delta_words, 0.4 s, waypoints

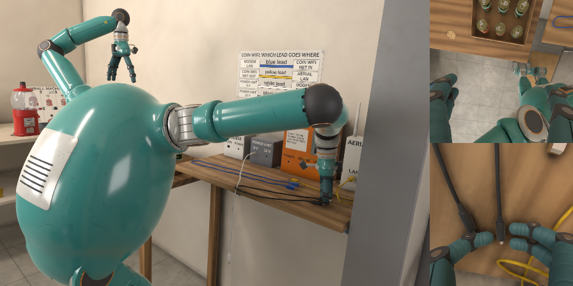R 373 385 926, 11 99 0, 34 -4 94, 21, tips 0 -20 130, 12 18 131, -12 18 130. L -383 42 1314, 0 100 0, 79 0 -61, 126, tips 0 75 145, 12 -74 147, -12 -74 147. Base. Camera 1209, 1 22 97, 100 -4 0

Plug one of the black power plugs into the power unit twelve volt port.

R left 12 down 2 away 4 tipaway 0 close 1t500501500i500501499m500500500 L right 0 B500500500
